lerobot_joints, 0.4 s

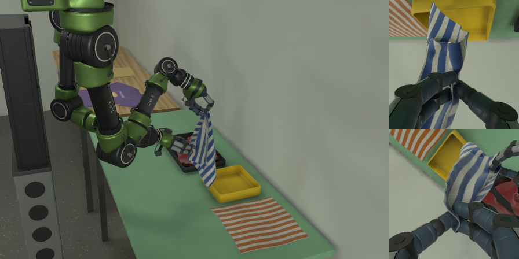R joints -37 7 126 -47 -90 -115, 522 -19 395, 46 14 -88, -71 65 -27, 0, tips 0 -5 142, 12 6 145, -12 6 145. L joints -44 -16 102 -72 -72 -19, 492 47 207, 88 -23 -42, 26 97 1, 0, tips 0 5 146, 12 -5 148, -12 -6 147. Torso joints 840. Base. Camera -65 -1379 1014, 34 84 -43, 93 -36 3
{"right_j1.pos": -36.9, "right_j2.pos": 7.0, "right_j3.pos": 126.2, "right_j4.pos": -47.1, "right_j5.pos": -90.0, "right_j6.pos": -114.6, "right_grip.pos": 0, "right_thumb_x.pos": 0.0, "right_thumb_y.pos": -4.8, "right_thumb_z.pos": 142.5, "right_index_x.pos": 11.5, "right_index_y.pos": 6.3, "right_index_z.pos": 145.1, "right_middle_x.pos": -11.5, "right_middle_y.pos": 5.6, "right_middle_z.pos": 145.1, "left_j1.pos": -44.4, "left_j2.pos": -15.7, "left_j3.pos": 101.9, "left_j4.pos": -72.2, "left_j5.pos": -72.2, "left_j6.pos": -18.9, "left_grip.pos": 0, "left_thumb_x.pos": 0.0, "left_thumb_y.pos": 5.4, "left_thumb_z.pos": 146.3, "left_index_x.pos": 11.5, "left_index_y.pos": -4.8, "left_index_z.pos": 148.0, "left_middle_x.pos": -11.5, "left_middle_y.pos": -5.8, "left_middle_z.pos": 147.4, "t1.pos": 840.4, "forward.pos": 0.0, "left.pos": 0.0, "turn_left.pos": 0.0}

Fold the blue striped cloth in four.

{"right_j1.pos": -34.3, "right_j2.pos": 3.2, "right_j3.pos": 128.8, "right_j4.pos": -41.8, "right_j5.pos": -82.9, "right_j6.pos": -120.9, "right_grip.pos": 0, "right_thumb_x.pos": 0.0, "right_thumb_y.pos": 5.1, "right_thumb_z.pos": 137.5, "right_index_x.pos": 11.5, "right_index_y.pos": -2.8, "right_index_z.pos": 141.1, "right_middle_x.pos": -11.5, "right_middle_y.pos": -2.4, "right_middle_z.pos": 141.1, "left_j1.pos": -30.3, "left_j2.pos": -24.1, "left_j3.pos": 114.6, "left_j4.pos": -60.2, "left_j5.pos": -49.3, "left_j6.pos": -44.9, "left_grip.pos": 0, "left_thumb_x.pos": 0.0, "left_thumb_y.pos": -13.9, "left_thumb_z.pos": 135.9, "left_index_x.pos": 11.5, "left_index_y.pos": 11.7, "left_index_z.pos": 139.3, "left_middle_x.pos": -11.5, "left_middle_y.pos": 9.2, "left_middle_z.pos": 139.8, "t1.pos": 840.3, "forward.pos": 0.0, "left.pos": 0.0, "turn_left.pos": 0.0}
